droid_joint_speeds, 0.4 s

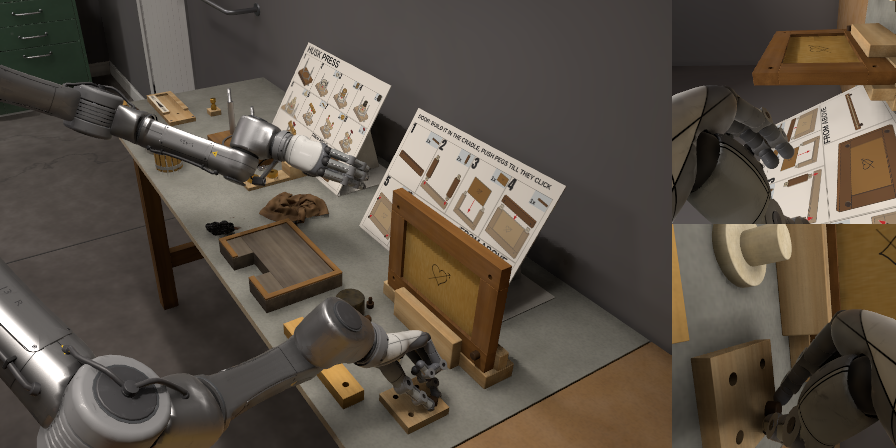R joints 25 58 -50 85 5 -36 22, 697 -497 31, 32 -56 -77, 86 51 0, 2, tips 16 38 134, 17 64 135, 7 47 75, -11 43 67. L joints 53 24 -64 64 11 8 -6, 831 -45 173, 83 -30 -46, 12 92 -37, 54, tips 13 -16 134, 25 -85 135, 6 -86 135, -11 -87 131. Torso joints 831. Base. Camera 212 -1024 791, 43 73 -53, 86 -51 0

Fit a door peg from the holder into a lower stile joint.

[0.00, 0.02, 0.00, 0.03, 0.01, -0.02, 0.00, 1.00, -0.002, -0.002, 0.000, 0.000, 0.000, 0.000, 0.000, 0.002, -0.008, 0.000, 0.003, -0.006, 0.00, 0.00, 0.00, 0.00, 0.00, 0.00, 0.00, 0.48, 0.000, 0.000, 0.000, 0.000, 0.000, 0.000, 0.000, 0.000, 0.000, 0.000, 0.000, 0.000, 0.000, 0.000, 0.000, 0.000]
